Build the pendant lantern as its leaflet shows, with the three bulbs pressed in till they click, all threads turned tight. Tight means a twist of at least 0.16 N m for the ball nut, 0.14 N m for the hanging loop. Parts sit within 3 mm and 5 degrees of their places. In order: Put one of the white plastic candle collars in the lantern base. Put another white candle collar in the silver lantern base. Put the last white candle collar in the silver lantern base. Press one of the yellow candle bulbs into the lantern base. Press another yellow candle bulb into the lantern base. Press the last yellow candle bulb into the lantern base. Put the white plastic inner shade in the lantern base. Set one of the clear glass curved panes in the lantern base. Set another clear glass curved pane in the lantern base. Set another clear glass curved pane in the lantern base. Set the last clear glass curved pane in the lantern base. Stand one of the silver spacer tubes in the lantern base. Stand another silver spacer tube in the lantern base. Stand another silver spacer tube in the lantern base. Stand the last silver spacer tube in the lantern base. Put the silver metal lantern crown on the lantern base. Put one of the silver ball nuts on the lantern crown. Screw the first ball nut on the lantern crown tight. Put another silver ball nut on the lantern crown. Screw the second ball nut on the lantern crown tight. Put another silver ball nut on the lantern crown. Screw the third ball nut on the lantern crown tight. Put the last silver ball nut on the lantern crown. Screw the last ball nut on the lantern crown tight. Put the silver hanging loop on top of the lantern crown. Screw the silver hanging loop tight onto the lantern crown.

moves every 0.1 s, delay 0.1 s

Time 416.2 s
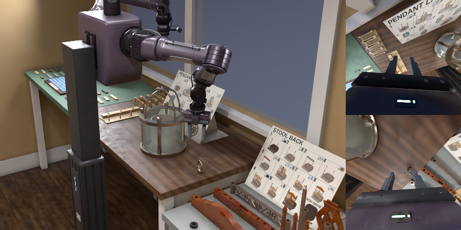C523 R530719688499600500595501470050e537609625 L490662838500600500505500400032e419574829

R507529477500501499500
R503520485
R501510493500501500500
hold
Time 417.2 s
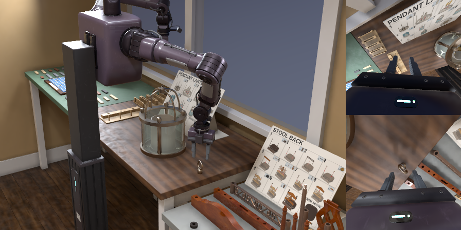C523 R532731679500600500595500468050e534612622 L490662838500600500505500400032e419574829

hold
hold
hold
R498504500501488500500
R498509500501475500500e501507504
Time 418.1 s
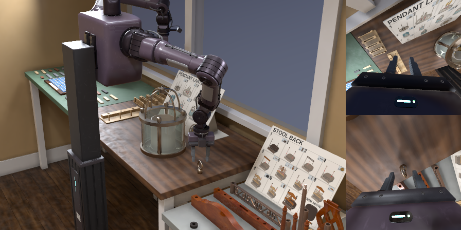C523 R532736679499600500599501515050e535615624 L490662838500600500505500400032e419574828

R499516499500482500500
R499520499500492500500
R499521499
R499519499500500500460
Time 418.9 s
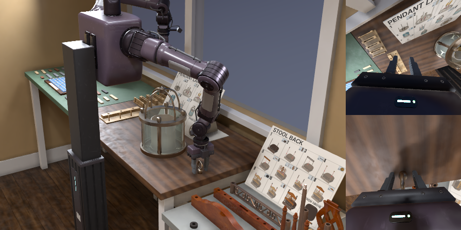C523 R532749680499600500590501544044e537622630 L490662838500600500505500400032e419574828

R499499499501500500463
hold
hold
hold
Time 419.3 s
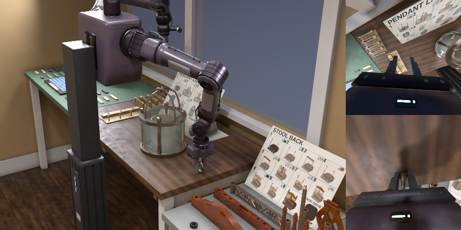C523 R532749680499600501590500544023e537622630 L490662838500600500505500400032e419574828

hold
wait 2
R498485504500495499500
R498469510500489499500
R498460518500480500500
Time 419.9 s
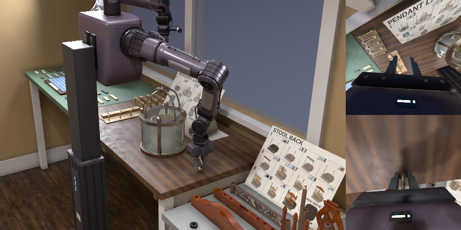C523 R532742682500600501586499551023e536619628 L490662838500600500505500400032e419574828

R496458524499472500500
R495458529499467500500e512485518
R493459531499464500500e514484523
R492459531500462500500e512484526
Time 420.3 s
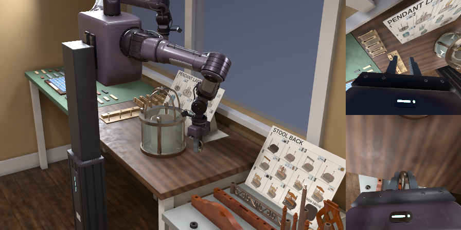C523 R530726692500600500558500582023e539614631 L490662838500600500505500400032e419574828

R490459530500461500500e512483525
R489459529500462500500e511482527
R487459528499462500500
R486459527499461500500
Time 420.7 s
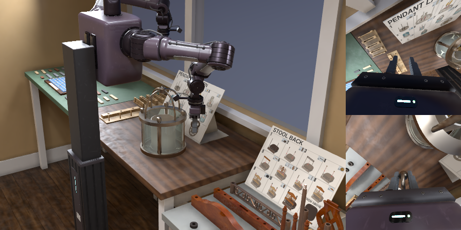C523 R525705708500600500494500600023e545604645 L490661838500600500505500400032e418574829

R485459527500461500500
R483458526500462501500e503471532
R481458524500461501500e499459534
R480459524500460500500e494453534
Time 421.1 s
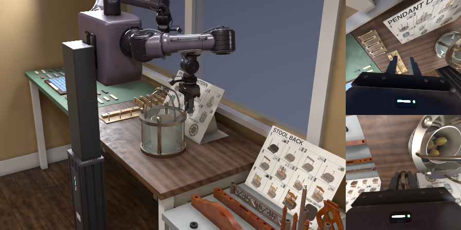C523 R520689718500600499444501583023e547595654 L490662838500600500505500400032e418574828

R478460523500460500500e491460531
R476462522500459500500e490469527
R474466522500458501500e489475527
R472472521499457501500e488479529
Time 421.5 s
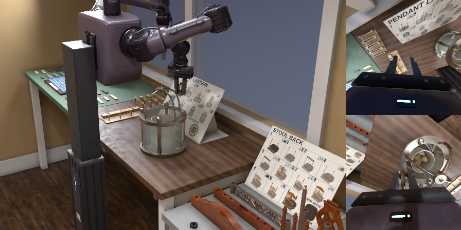C523 R510672729501600499406501533023e543577668 L490662839500600500505500400032e418574829

R471478520500457501500e486482530
R470485519500457501500
R470490517500459500500
R475496513500468500500
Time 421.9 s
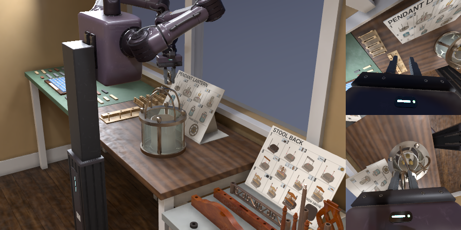C523 R497664739501600498406500467023e537568681 L490662839500600500505500400032e419574828

R482500508500478501500
R491501503501488501500
hold
hold
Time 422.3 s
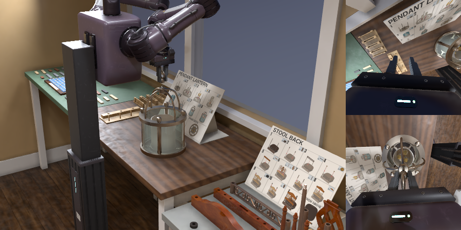C523 R490663742501600499419500441023e534567689 L490662839500600500505500400032e419574828

R500499498500500500500
hold
hold
hold
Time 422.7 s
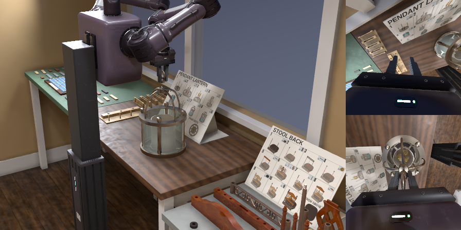C523 R490663742501600499419500441023e534567690 L490662838500600500505500400032e419574828

hold
hold
hold
hold
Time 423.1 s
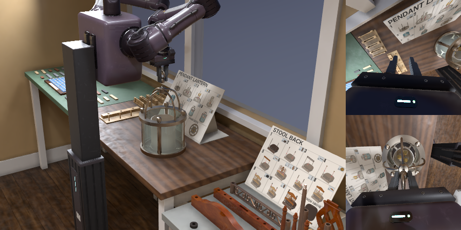C523 R490663742501600499419500441023e534567690 L490662839500600500505500400032e419574828

R499505497
R500511495500501500500
R500510496
R500506498501500500500
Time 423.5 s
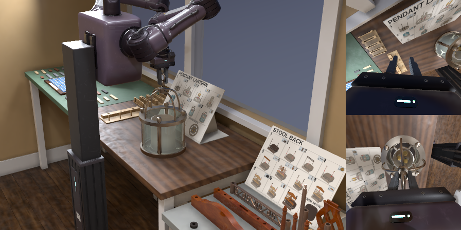C523 R490667741501600498418500442023e534568690 L490662839500600500505500400032e419574828

R500503498
hold
hold
hold
hold
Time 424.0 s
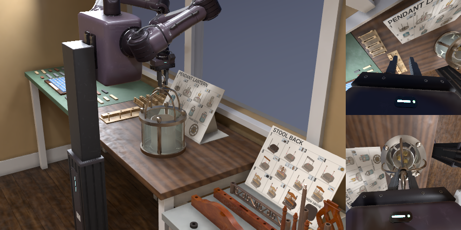C523 R491668741501600499419500442023e535569690 L490662839500600500505500400032e419574828

hold
R500499497
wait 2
R500501497
R500502497500504500500
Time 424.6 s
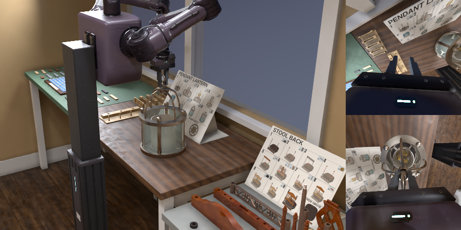C523 R491668741501600500419500442023e535569690 L490662839500600500505500400032e419574828

R499502497499523500500
R499502497499543500500e503508503
R498502497500552500500
R498502497500554500500e503508502
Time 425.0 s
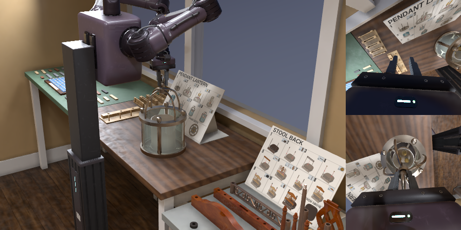C523 R490668741500600499404500472023e536571690 L490662839500600500505500400032e419574828

R498502497500554500500e499499501
R498502497500554500500
R498502498500554500500e503507501
R499502498499554501500e499499501
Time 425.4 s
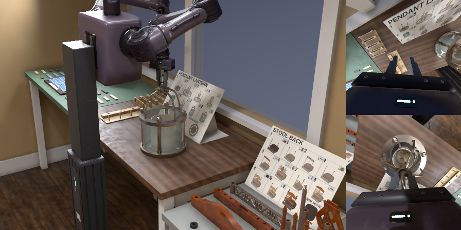C523 R490668741500600500414500552023e536572690 L490662839500600500505500400032e419574828

R499502498500554501500e499498500
R499502498500554500500
R499502498500554500500e503508502
R499502498500554500500e499498501
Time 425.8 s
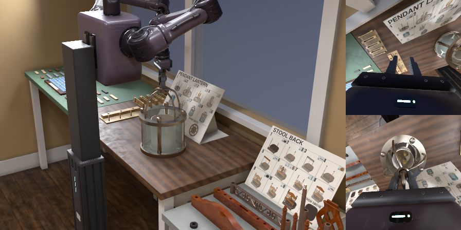C523 R490668742499600500480500598023e537573690 L490662839500600500505500400032e419574828

R500502498499554500500
R500502498500554500500e503508501
R500502498500555500500e501501500
R500502498500555501500e498497501
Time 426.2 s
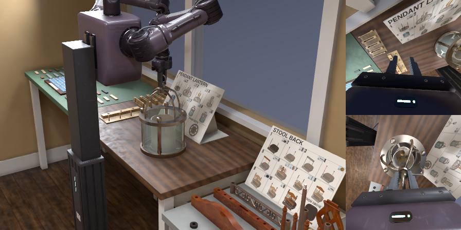C523 R490668742500600501558500582023e537574690 L490662839500600500505500400032e419574828

R500502498500554501500
R501502498500554501500
R501502497500554501500e499502501
R501502497500550500533e497494501
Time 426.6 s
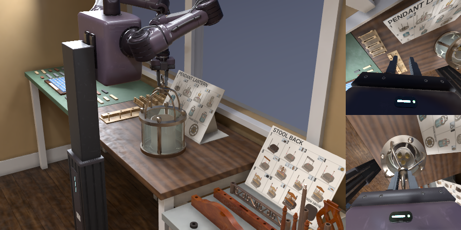C523 R490668743500600501599500512023e538575690 L490662839500600500505500400032e419574828

R500502497499532500500
hold
hold
hold
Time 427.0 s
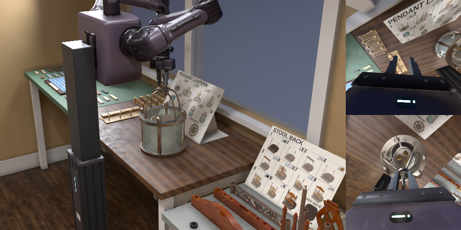C523 R490669742500600501594500465031e537574691 L490662839500600500505500400032e419574828

hold
hold
hold
R499499499501496500500
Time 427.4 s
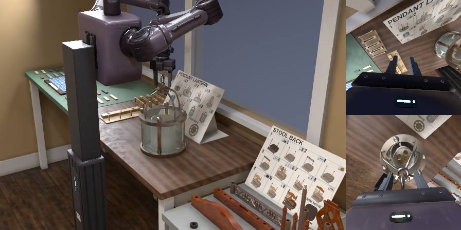C523 R490669742500600500594500465056e537574691 L490662838500600500505500400032e419574828

R500499498500477500500
R500499497500457500500e496490498
R499499497500448500500
R499499497500446500500
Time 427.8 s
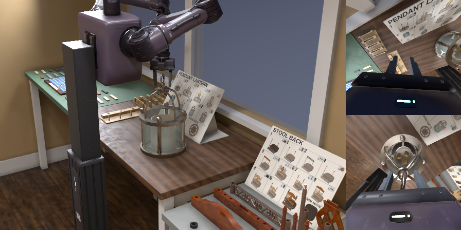C523 R490669742500600501600500509056e535570690 L490662839500600500505500400032e419574828

R499499497499445500500e494489501
R499499498500446500500
R499499498500446500500
R500499498500446500500e492488500
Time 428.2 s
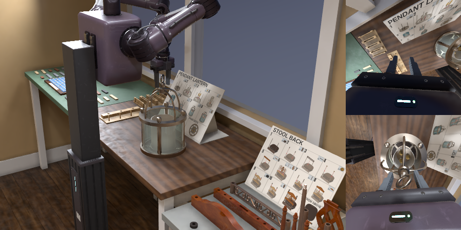C523 R490669742500600500560501580056e533566690 L490662839500600500505500400032e419574828

R500499499501446500500
R500499498501446500500
R499499498500445500500e492489501
R499500498500445499500
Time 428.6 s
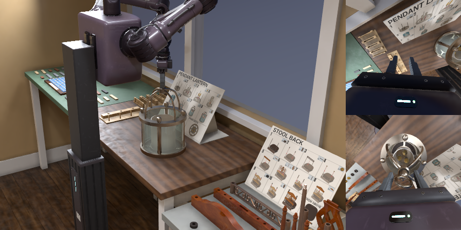C523 R490669742500600500491500600056e530562690 L490662839500600500505500400032e419574828

R500500499501446500500
R500500498500446500500e491489500
R500499498500446500500
R499499498500446500500
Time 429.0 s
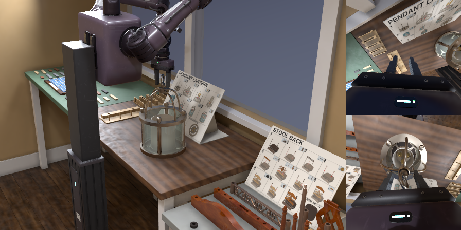C523 R490669742501600500414501551056e525556691 L490662839500600500505500400032e419574828

R499499498500446500500e490489501
R500500498500446500500
R500500499500446501500e489490500
R499499499500446501500
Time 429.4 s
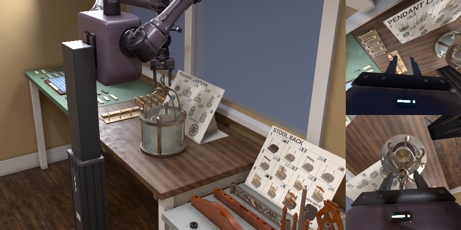C523 R490669741501600500402501480056e521552691 L490662838500600500505500400032e419574828

R499499499501446500500
R500500498501446500500e488490502
R500499498500446500500
R499499498500446500500
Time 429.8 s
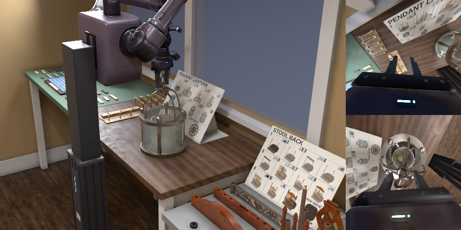C523 R490669742500600500458500409056e514546691 L490662839500600500505500400032e419574828

R499500498500446500500
R500500498500446500500e484491502
R499499498500446500500
R499499499500449500500
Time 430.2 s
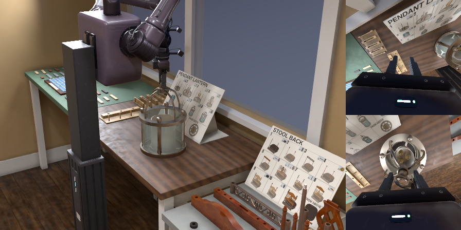C523 R490669742500600500530500404056e509543692 L490662839500600500505500400032e419574828

R500499499500469500500
R500499498500490500500
R500500498
hold
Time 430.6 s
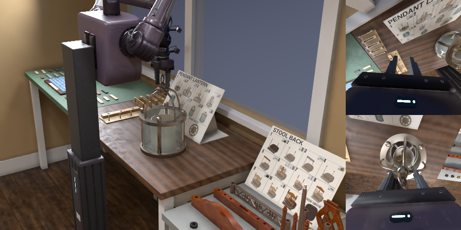C523 R490668742500600500571500430056e506541692 L490662839500600500505500400032e419574828

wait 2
R499499498500500500460
R499499498500500500460
R500499498500500500460
R500500498
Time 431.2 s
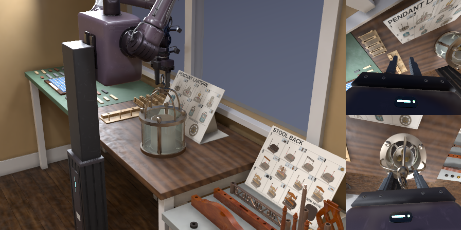C523 R490669742500600500571500430056e506541692 L490662839500600500505500400032e419574828

hold
R499500499500500500460
R499499499501500500469
hold
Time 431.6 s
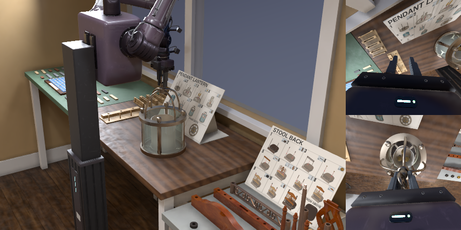C523 R490669742500600500571500430023e506541692 L490662839500600500505500400032e419574828

R500499498500513500500
R500499498500535500500
R500499498500549500500e513507500
R500499498500553500500
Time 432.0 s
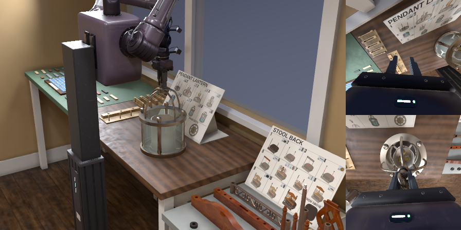C523 R490669742500600500542500409022e509543692 L490662839500600500505500400032e419574828

R500499497500554500500
R501499497500555500500e514510499
R501499497500555500500
R500499497500554500500
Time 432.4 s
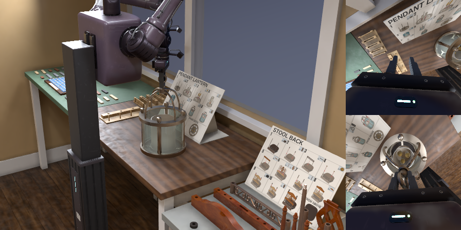C523 R490669742500600500471500404022e514546691 L490662839500600500505500400032e419574828

R500499497500554500500e512510501
R500499496500554500500
R500499496500554500500
R500499496500554500500e510511501
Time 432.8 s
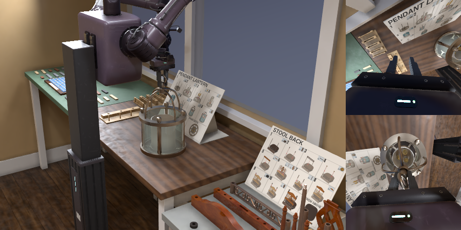C523 R490669742500600501406500467022e522552690 L490662839500600500505500400032e419574828

R500499496499554500500e509510501
R500499496499554500500e510511501
R499499496500554500500e510512501
R499499496500555500500e509512501
